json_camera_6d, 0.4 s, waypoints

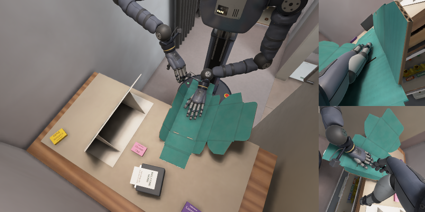R 87 -174 960, -10 53 84, 73 62 -30, 88, tips 15 -5 124, 21 98 125, 4 98 125, -13 99 122, -28 98 106. L 204 20 1104, -10 75 66, 38 -58 72, 30, tips 55 -104 74, 27 -143 97, 4 -154 102, -18 -145 97, -40 -122 85. Base. Camera 1782, -7 -46 -89
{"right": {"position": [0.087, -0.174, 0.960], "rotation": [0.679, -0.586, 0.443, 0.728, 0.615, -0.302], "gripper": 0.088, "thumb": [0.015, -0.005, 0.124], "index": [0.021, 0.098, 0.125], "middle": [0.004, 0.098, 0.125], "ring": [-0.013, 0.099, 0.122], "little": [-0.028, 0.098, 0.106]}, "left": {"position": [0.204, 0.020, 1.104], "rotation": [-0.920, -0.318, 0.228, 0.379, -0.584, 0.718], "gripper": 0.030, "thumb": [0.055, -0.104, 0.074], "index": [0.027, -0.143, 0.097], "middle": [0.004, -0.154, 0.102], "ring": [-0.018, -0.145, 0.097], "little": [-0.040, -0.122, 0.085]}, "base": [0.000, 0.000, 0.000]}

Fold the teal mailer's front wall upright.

{"right": {"position": [0.088, -0.128, 0.914], "rotation": [0.467, -0.741, 0.483, 0.871, 0.478, -0.110], "gripper": 0.088, "thumb": [0.015, -0.005, 0.124], "index": [0.021, 0.098, 0.125], "middle": [0.004, 0.098, 0.125], "ring": [-0.013, 0.099, 0.122], "little": [-0.028, 0.099, 0.106]}, "left": {"position": [0.209, 0.024, 1.121], "rotation": [-0.917, -0.321, 0.236, 0.394, -0.642, 0.658], "gripper": 0.014, "thumb": [0.056, -0.104, 0.074], "index": [0.028, -0.134, 0.106], "middle": [0.005, -0.133, 0.119], "ring": [-0.016, -0.140, 0.103], "little": [-0.040, -0.123, 0.085]}, "base": [0.000, 0.000, 0.000]}
